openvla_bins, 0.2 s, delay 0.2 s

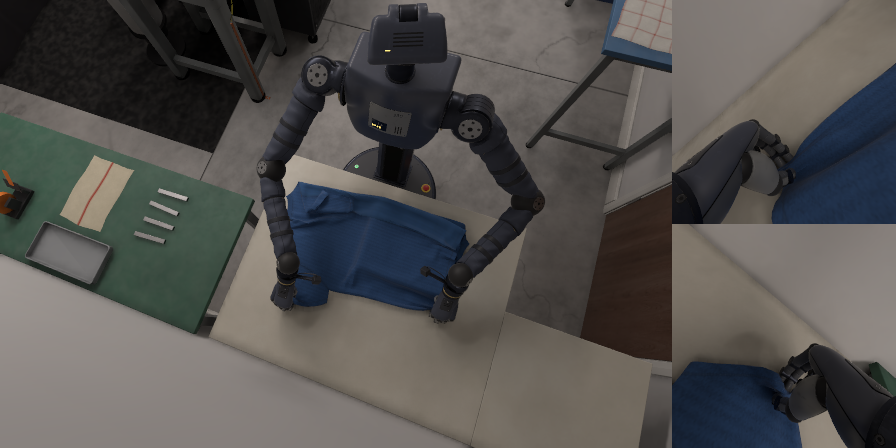R -158 273 1373, 8 26 96, -34 91 -22, 12, tips 15 30 124, 21 59 125, 4 56 125, -13 54 122, -27 60 109. L 343 298 1327, 7 27 96, 34 -91 23, 7, tips 15 -33 124, 21 -56 126, 4 -54 125, -13 -51 122, -28 -52 110. Base. Camera 2196, -8 -26 -96

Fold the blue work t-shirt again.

128 128 128 128 128 128 1 128 130 128 128 126 128 128 126 128 128 127 127 128 125 128 128 128 128 128 128 128 1 128 125 128 128 130 127 128 130 128 128 128 128 128 128 128 128 128 128
